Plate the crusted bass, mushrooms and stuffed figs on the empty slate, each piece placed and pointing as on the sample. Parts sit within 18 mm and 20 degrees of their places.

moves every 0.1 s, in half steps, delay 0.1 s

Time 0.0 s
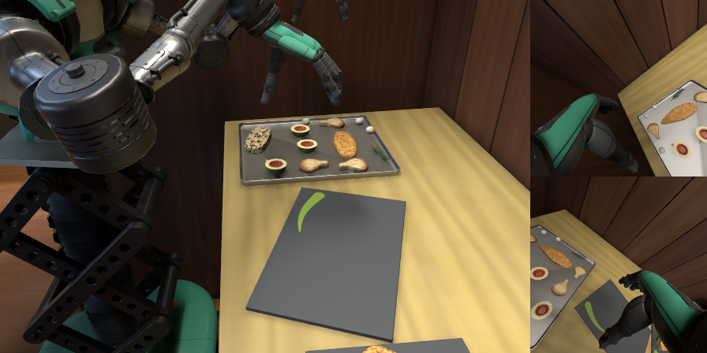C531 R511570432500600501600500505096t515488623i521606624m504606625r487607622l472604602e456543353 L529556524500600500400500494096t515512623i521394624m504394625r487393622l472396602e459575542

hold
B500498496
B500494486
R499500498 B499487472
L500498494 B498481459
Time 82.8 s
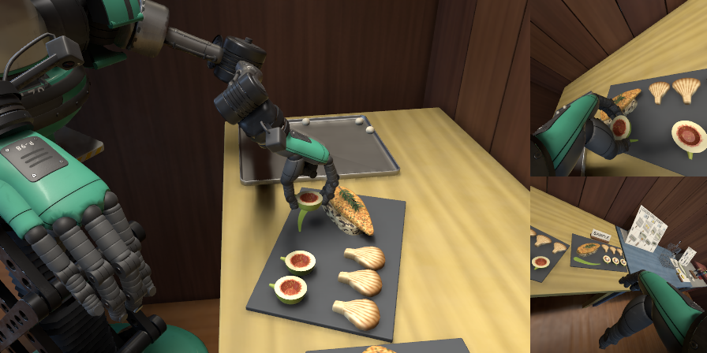C531 R458570326500600500586500448096t515488623i521606624m504606625r487607622l472604602e363542299 L514609403500600499409500459037t515479624i523427625m507427625r490458556l478458551e483572474

L497520456502476499500e514476438
L500518483e507490475
L500512500
hold
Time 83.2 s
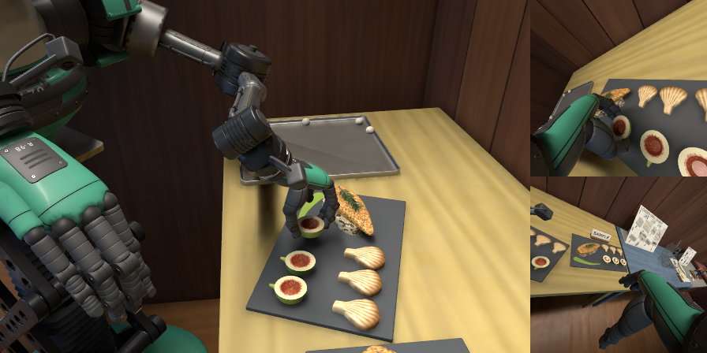C531 R458570326500600501586500448096t515488623i521606624m504606625r487607622l472604602e363543299 L513614395500600500416500446037t515479624i523427625m507427625r490458556l478458551e485570466

hold
hold
L497516499
L498530501t501492499i500504500m500505499
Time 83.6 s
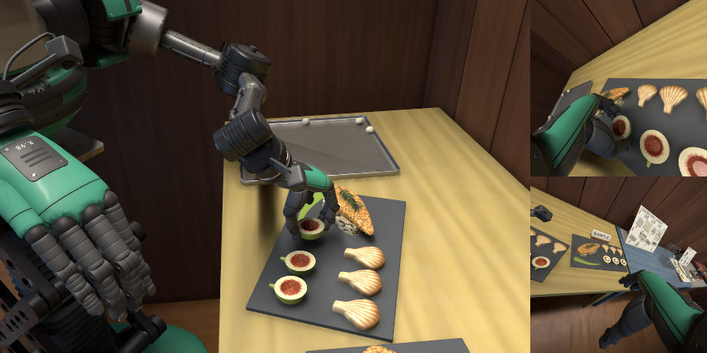C531 R458570326500600501586500448096t515488623i521606624m504606625r487607622l472604602e363542299 L513614395500600500415500447037t515479624i523427625m507427625r490458556l478458551e485570466

L498530501t500497500i500501500m500502500
L500520500t500501500i500499500m500499500
L500512500t500501500i500499500m500499500
Lt500501500i500498500m500498500
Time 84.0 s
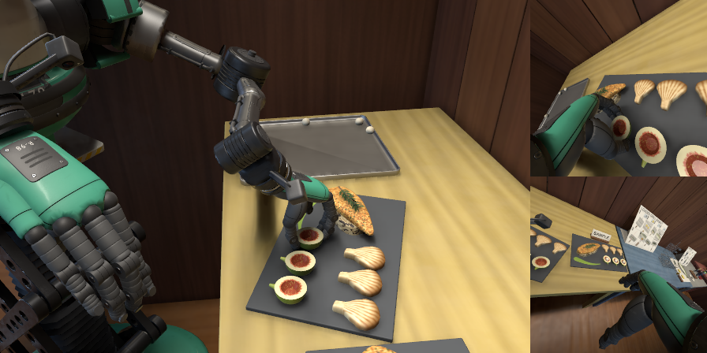C531 R458570326500600501586500448096t515488623i521606624m504606625r487607622l472604602e363542299 L513620395500600500415500447040t515481624i524426625m507426626r490458556l478458551e484572466

Lt500502500i500498500m500498500
Lt500506500i500494500m500494500r500501502l500501501
Lm500494500r500503503
Lr500501506l500501504
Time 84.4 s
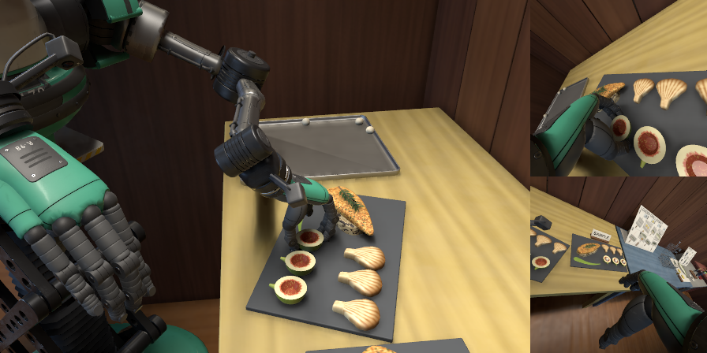C531 R458570326500600501586500448096t515488623i521606624m504606625r487607622l472604602e363542299 L513620395500600500415500447046t515484625i524423625m507423626r490458556l478459551e484572466

Lr500501504
L500486500r500500503l501501506
L500464500r500500502
L503442514500496500500r500500502l501501504e513470510
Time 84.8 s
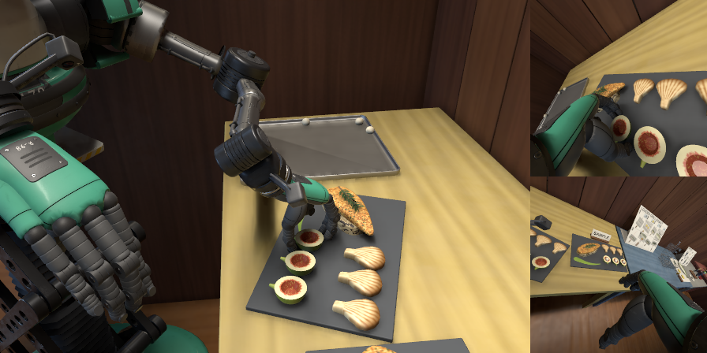C531 R458570326500600501586500448096t515488623i521606624m504606625r487607622l472604602e363542299 L513618395500600500415500447053t515487624i524419625m507419626r490460562l478461557e484571467

L512432536500490500500r500500502e526440528
L523440564500484500500t500494500i500506500m500506500r500500503e525432552
L534468590500478500500t500489500i500511500m500512500e515442569
L538488605501476502500t500496500i500502500m500502499r500500501e504446580
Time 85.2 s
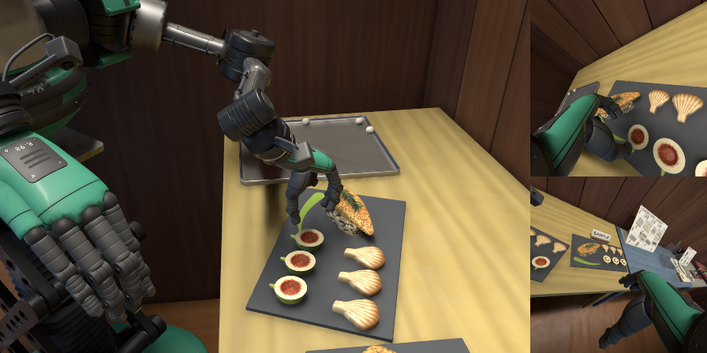C531 R458570326500600501586500448096t515488623i521606624m504606625r487607622l472604602e363542299 L516606404501600500420500440047t515484625i524423625m507423626r490460565l479461560e488559476

L540498609501474502500t500492499i500503500m499503499r500499498l500499498e497454583
L540498609500472500500t500497500i500504500m500504500r500499500l500499500e488468578
L540500609500472500500t500497500m500504500r500500501e482480574
L539500607501474502500i500501500m500501500l500500501
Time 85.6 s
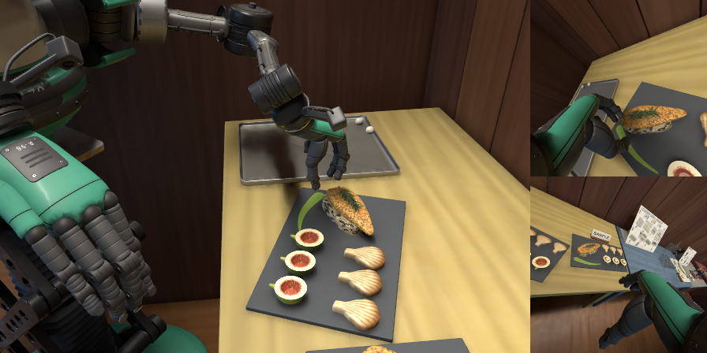C531 R458570326500600501586500448096t515488623i521606624m504606625r487607622l472604602e363542299 L524606427500600500433500426032t515477624i524429625m506429625r490459565l479460559e486552492

L540500609501474502500t500494499i500503499m500502499r500500499l500500499
L540500609500474500500t500499500i500501500m500501500r499500500l500501500
L540500609500474500500t500496499i500503499m500503499r500500499l500500499
L537498608502474499500t500502501i500499501m500500501r500500501l500500501
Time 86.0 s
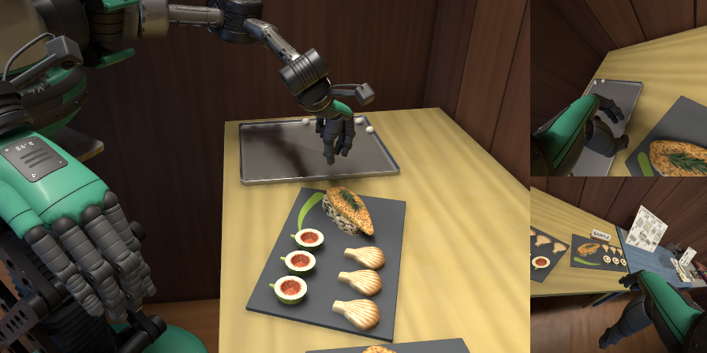C531 R458570326500600501586500448096t515488623i521606624m504606625r487607622l472604602e363542299 L532606449500600499447499415028t515474624i524432625m506431625r490460565l478461559e480549505

L539498607502474499500
L539500607500474500500
L539500607500474500500t500501500
L540500609502474499500
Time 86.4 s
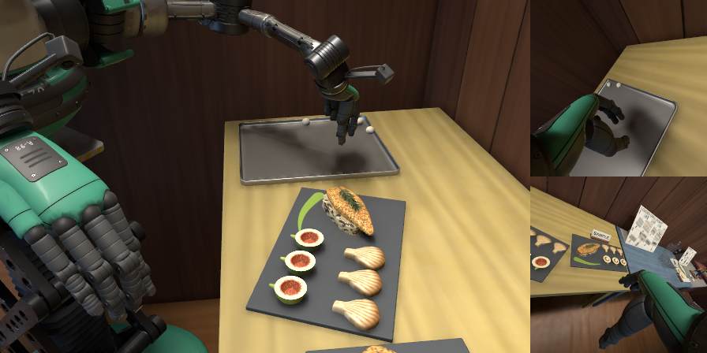C531 R458570326500600501586500448096t515488623i521606624m504606625r487607622l472604602e363542299 L540606472500600499464499407030t515475625i524431626m506431626r490460566l478461560e475546513

L539500607502474499500
L539502607500474500500e492486512
L539504607499474498500
L539506607501474497500
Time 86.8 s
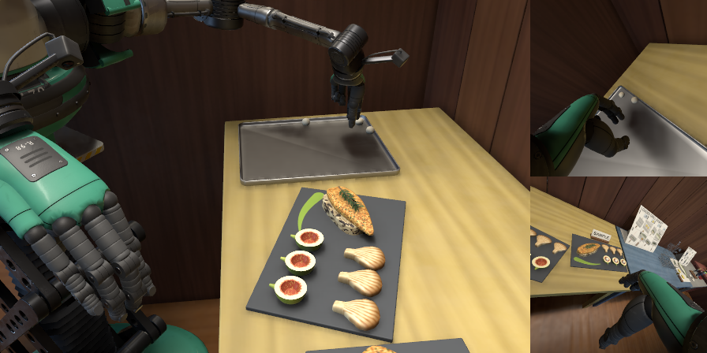C531 R458570326500600501586500448096t515488623i521606624m504606625r487607622l472604602e363542299 L548606494499600500482499402030t515476625i524431626m506431626r490460566l478461560e473544516

L537512608502474499500
L535514598502476499500
L529516579500480500500
L518516551501486497500
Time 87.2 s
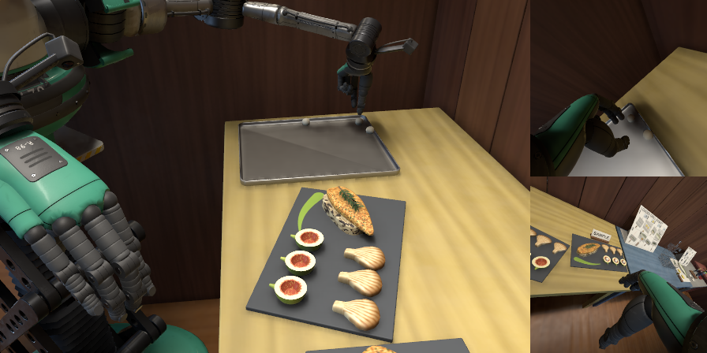C531 R458570326500600501586500448096t515488623i521606624m504606625r487607622l472604602e363542299 L555609515499600500500500400030t515476625i524431626m506431626r490460566l478461560e475546514

L509518522501494497500
L501514504
hold
hold
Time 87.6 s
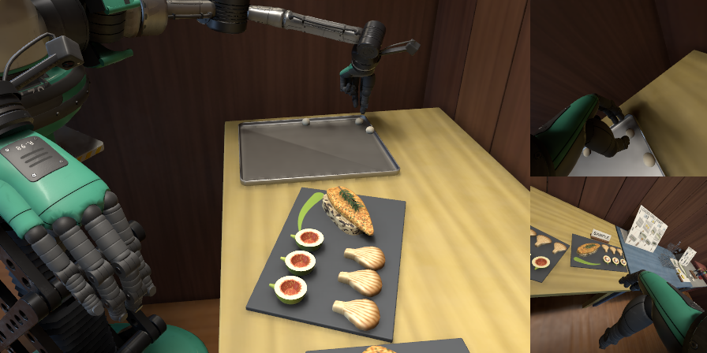C531 R458570326500600501586500448096t515488623i521606624m504606625r487607622l472604602e363542299 L557612520500600500505500400030t515476625i524431626m506431626r490460566l478461560e476547512

L500500500
hold
L499504498
L497510493
L496518491
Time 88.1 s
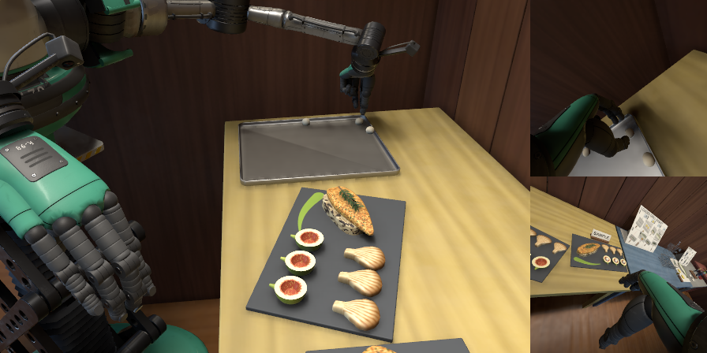C531 R458570326500600501586500448096t515488623i521606624m504606625r487607622l472604602e363542299 L557613520500600500504500400030t515476625i524431626m506431626r490460566l478461560e476547512

L498528494
L499532498
L500530500
L498520501t500494500i500507500m500506500
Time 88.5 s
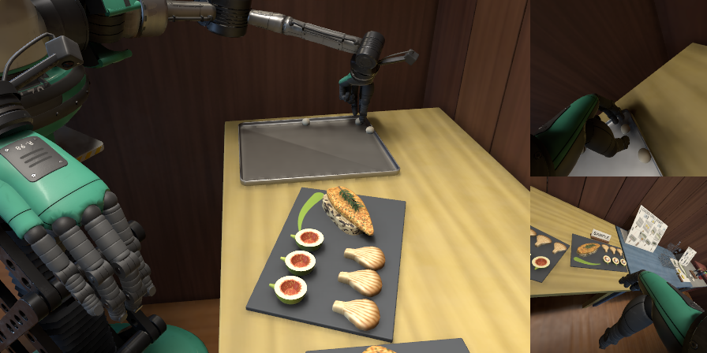C531 R458570326500600501586500448096t515488623i521606624m504606625r487607622l472604602e363542299 L556618519500600500504500400030t515476625i524431626m506431626r490460566l478461560e476549511

L500512500t500489500m500511500
Lt500494500i500507500m500506500
Lt500495499i500506499m500505499
Li500503499m500503499l501500499
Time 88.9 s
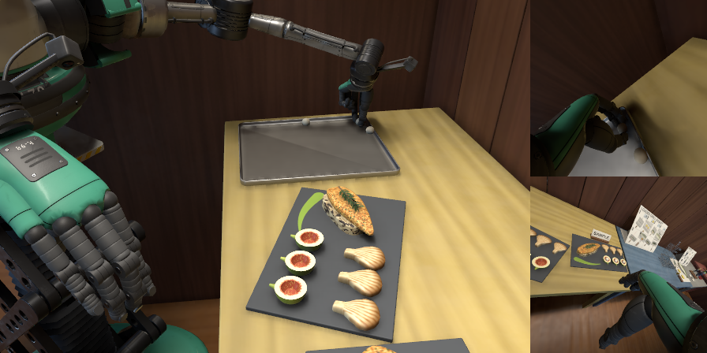C531 R458570326500600501586500448096t515488623i521606624m504606625r487607622l472604602e363542299 L556621519500600500504500400016t515469625i524437626m506438626r490460566l478461560e476550511

Lt501492498i499504499m500504498r500500498l501500498
Lt501491497i499503499r500500497l501500497
L498488501r500500497
L498466501t501491498i499505499m499505499r500500497l500500497
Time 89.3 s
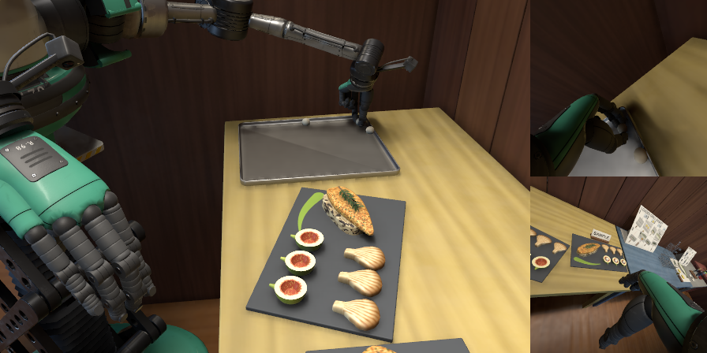C531 R458570326500600501586500448096t515488623i521606624m504606625r487607622l472604602e363542299 L556621519500600500504500400014t515468624i524439626m507439625r490460564l479461558e476550511

L497438493500502500500m499505498r500500497
L492414480500506500500i499505498r500500497l500500498
L481422454500512500500m500505498r500500497l501499498
L471452423500518500500t501490497i499505498l501499498
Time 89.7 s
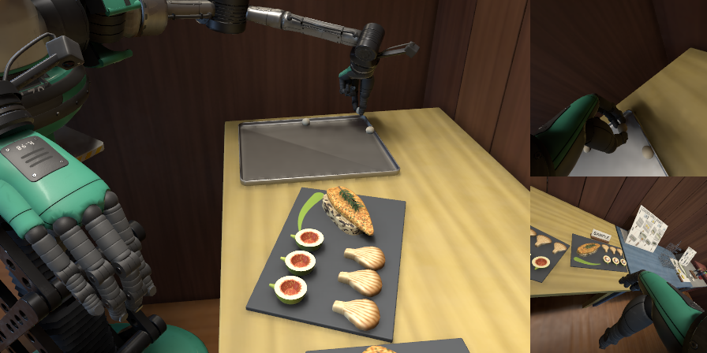C531 R458570326500600501586500448096t515488623i521606624m504606625r487607622l472604602e363542299 L556610517500600500502500400013t515468624i524439626m506440625r490460561l479460555e475546514

L463482398501524502500t501489496i499506498r500499497l500499498
L462496388501526502500t501488496m500505498l500500498
L460500389499526503500l500499498
L460502389499528503500t501489497r499499499
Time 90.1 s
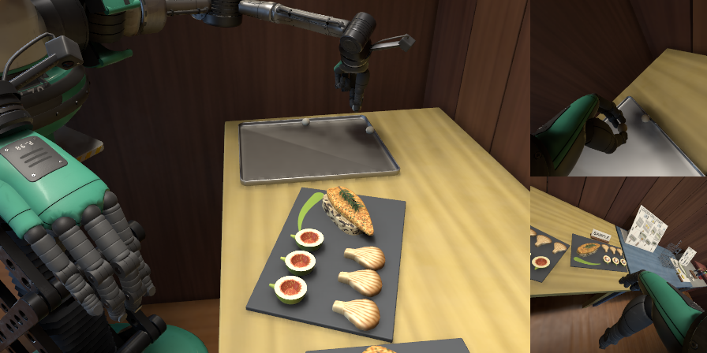C531 R458570326500600501586500448096t515488623i521606624m504606625r487607622l472604602e363542299 L548603496501600501485501401013t515467624i524439625m506440625r490459557l479459552e473545516

L460502389498528501500l500499499e515500483
L460502389498528501500t501491497r500499499e519502477
L460498391498526501500t501489497r500498499e521510472
L460500389501526502500
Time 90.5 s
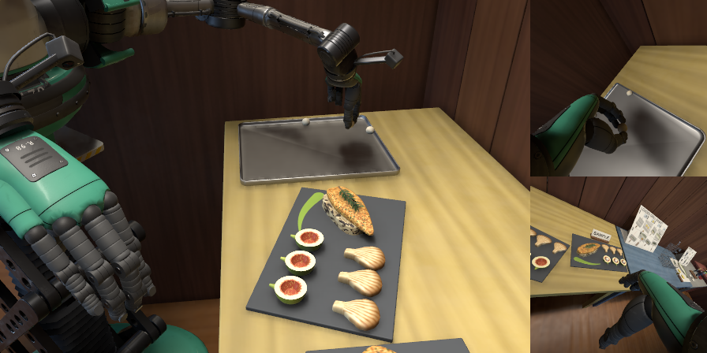C531 R458570326500600501586500448096t515488623i521606624m504606625r487607622l472604602e363542299 L540603473501600500466500406013t515467624i524439625m506440625r490458556l478458551e476546512

L460500391500526500500t501492498i499505499m500503499
L460500391500528500500
L459500392498528501500
L460500389498526501500
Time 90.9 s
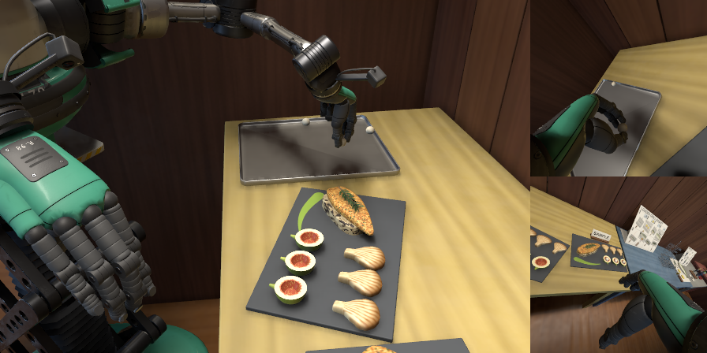C531 R458570326500600501586500448096t515488623i521606624m504606625r487607622l472604602e363542299 L532603450500600500448501414013t515468624i524439626m506440625r490457556l478458551e482550503

L460500391500526500500e528514435
L460502391500526500500e526512431
L460502391500528500500e523512428
L460504391500528500500e521506425
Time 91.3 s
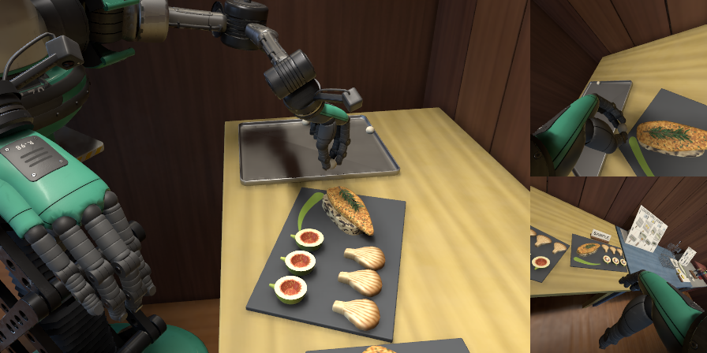C531 R458570326500600500586500448096t515488623i521606624m504606625r487607622l472604602e363542299 L525603430500600500435500424013t515468624i524439626m506440625r490457556l478458551e486552493

L460508391500526500500e522486420
L461512393498526501500e517480418
L465514402498524501500e509492425
L470516419498520501500t501490497m500505498e503504436
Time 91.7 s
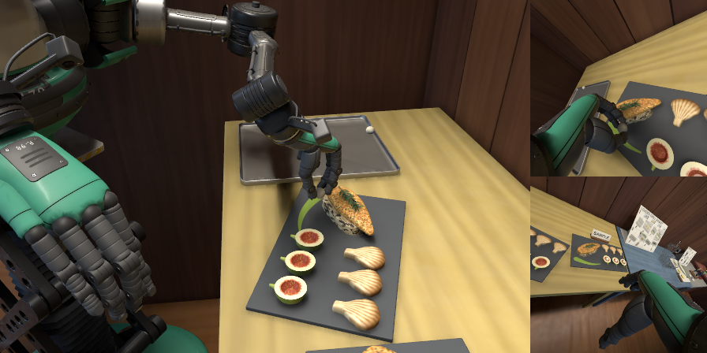C531 R458570326500600500586500448096t515488623i521606624m504606625r487607622l472604602e363542299 L516606405500600500420500440013t515468624i524439626m506440625r490457556l478458551e491551472

L479518448500514500500t501489497i499506498
L490516476t501490497
L499514496t501492498i499505498m500504498
hold
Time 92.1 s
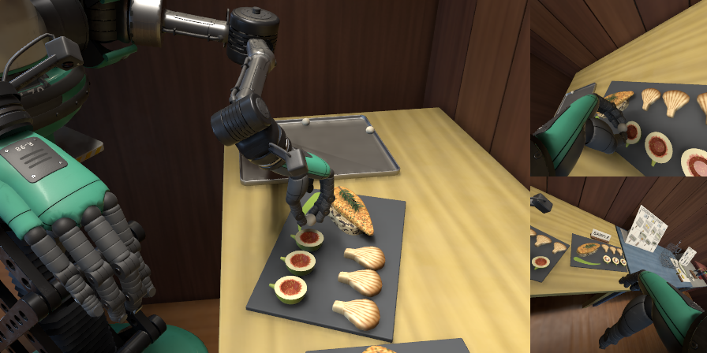C531 R458570326500600501586500448096t515488623i521606624m504606625r487607622l472604602e363542299 L513609395500600500416500446013t515467624i524439626m506440625r490457556l478458551e491553466

hold
Lm500503499
hold
L500506500
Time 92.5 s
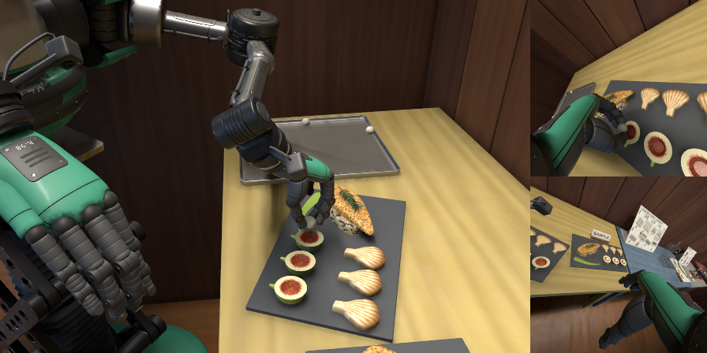C531 R458570326500600501586500448096t515488623i521606624m504606625r487607622l472604602e363542299 L513610396500600500416500446013t515468624i523440625m506440625r490457556l478458551e491553466

L502518499
L502526499
L500526500
L500518500t500496499i500502499m500502499
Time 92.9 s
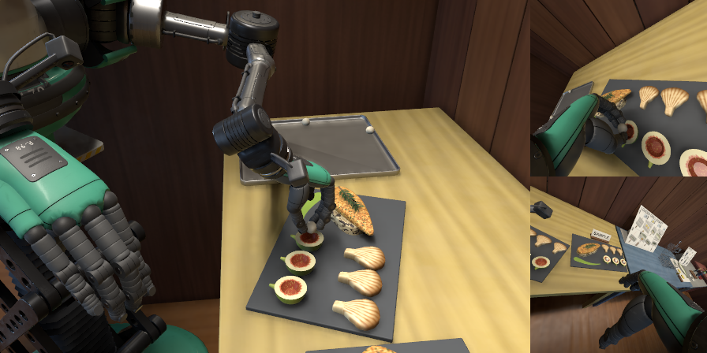C531 R458570326500600501586500448096t515488623i521606624m504606625r487607622l472604602e363542299 L513614395500600500416500446013t515468624i523440625m506440625r490457556l478458551e490555466

L500510500t501500500i500501500m500501500
L500504500t500501500i500499500m500499500
Lt500501500i500498500m500498500
Lt500502500i500497500m500497500
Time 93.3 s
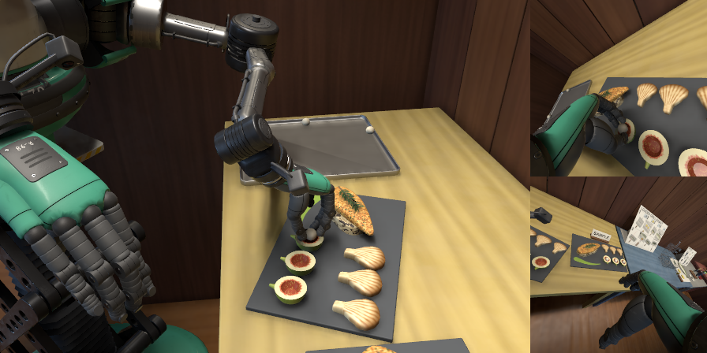C531 R458570326500600501586500448096t515488623i521606624m504606625r487607622l472604602e363542299 L513616395500600500416500446016t515470625i524438625m506439626r490457556l478458551e490555466

Lt500503500i500497500m500497500
Lt500505500i500495500m500494500r500502504l500501503
Lr500501503
Lr500502506l501502506
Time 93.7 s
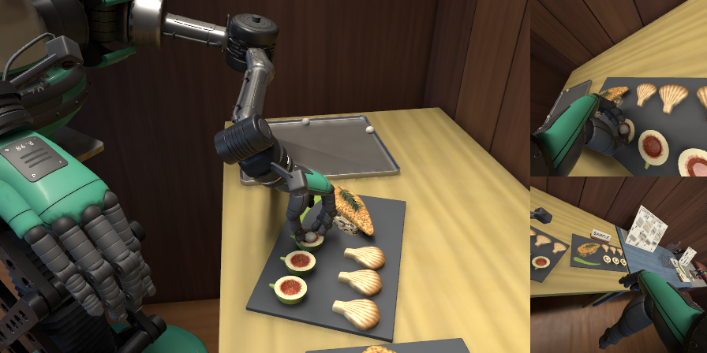C531 R458570326500600501586500448096t515488623i521606624m504606625r487607622l472604602e363542299 L513616395500600500416500446025t515473625i524434625m506434625r490458558l478459552e490555466

L500494500i500499500r500500504l500501503
L500476500r500500504l500500503
L503456507500498500500r500500502l500500502
L515450537500488500500r500500502
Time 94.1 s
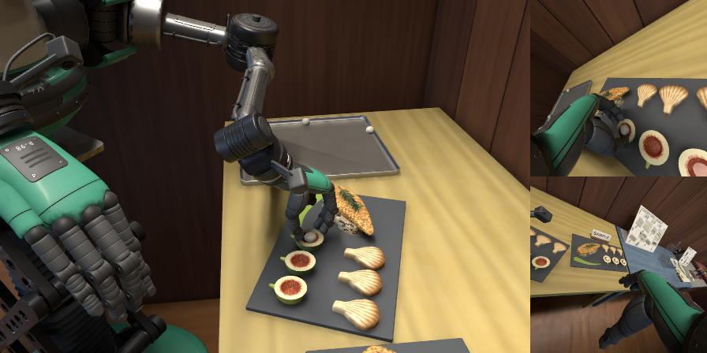C531 R458570326500600501586500448096t515488623i521606624m504606625r487607622l472604602e363542299 L514613395500600500416500446028t515475624i524432625m506432625r490459563l478460557e490554467

L529460568500478500500t501498500m500501500r500501503l501501502e505468550
L541478591500470500500t501494499i500503500m500503499r500501501l501501501e501472562
L544490599500466500500t500499500i500501500m500501500r500501501l501500501e496482566
L544500603501464502500i500501500m500501500e491494564
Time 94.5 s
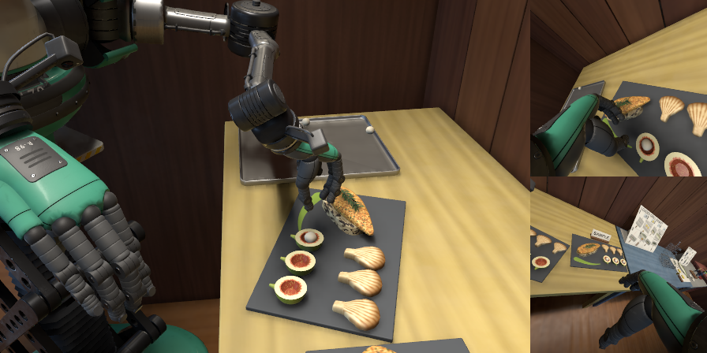C531 R458570326500600501586500448096t515488623i521606624m504606625r487607622l472604602e363542299 L520606410500600500426500433023t515471624i524433625m506434625r490460565l479461559e490549479

L545500602500464500500t500501500e489494563
L545498602500464500500e485494560
L545498602500464500500e485494554
L545500602500464500500e483492550
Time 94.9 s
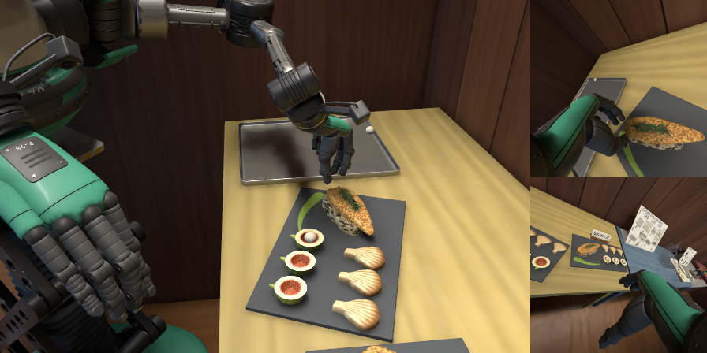C531 R458570326500600501586500448096t515488623i521606624m504606625r487607622l472604602e363542299 L529606431500600499445500416024t515472624i524434625m506434625r490460566l479461559e487548491

L545500602500466500500e484492545
L545498602502466499500e484492541
L545498602502466499500e486494534
L545500601500464500500e486494529
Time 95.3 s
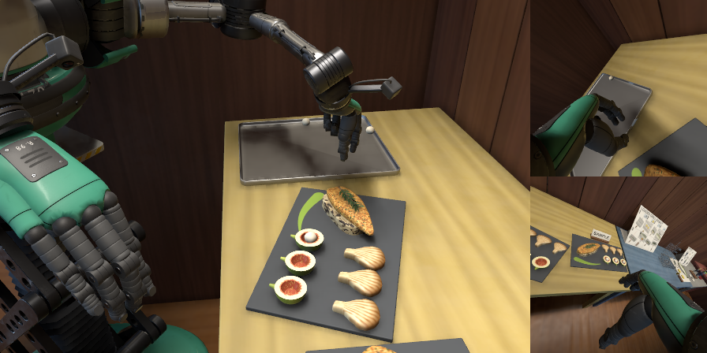C531 R458570326500600501586500448096t515488623i521606624m504606625r487607622l472604602e363542299 L538606452500600500468500405023t515472624i524434625m506434625r490460566l479461559e484546500

L545500602500464500500e489494522
L545502602500466500500
L545502602500466500500
L544504603502464499500
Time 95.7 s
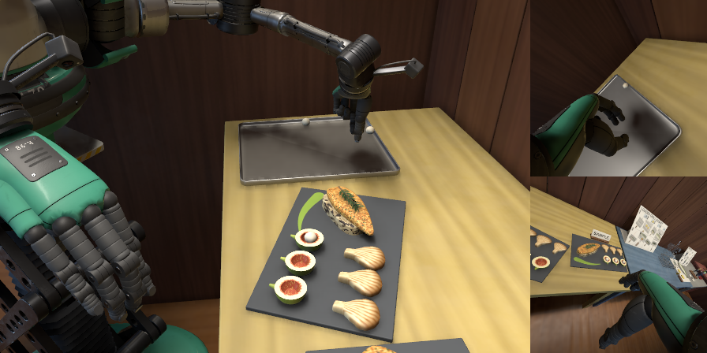C531 R458570326500600501586500448096t515488623i521606624m504606625r487607622l472604602e363542299 L546606471500600499489499401023t515472624i524434625m506434625r490460566l479461559e482546503

L543504601502464499500
L545510601502466499500
L543512597501468497500
L537516582501472497500
